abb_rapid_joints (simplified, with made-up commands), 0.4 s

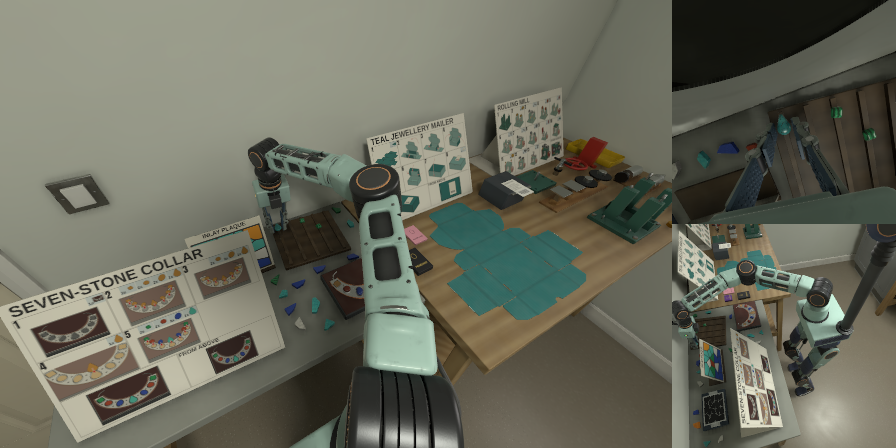R joints 36 84 77 62 -82 76 31, 700 -71 896, 11 -1 -99, -11 -99 0, 28. Torso joints 415. Base. Head -29 43. Camera -7 95 1556, 64 -35 -68, -48 -88 0
MoveAbsJ [35.7,84.0,77.0,61.9,-81.6,76.1,31.4], v10, fine, tool0;
g_MoveTo 28.4;
Set_torso [414.7];
Set_base [0.0,0.0,0.0];
Set_head [-28.7,43.1];

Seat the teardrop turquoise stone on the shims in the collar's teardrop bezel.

g_MoveTo 20.4;
Set_base [-0.1,0.0,0.0];
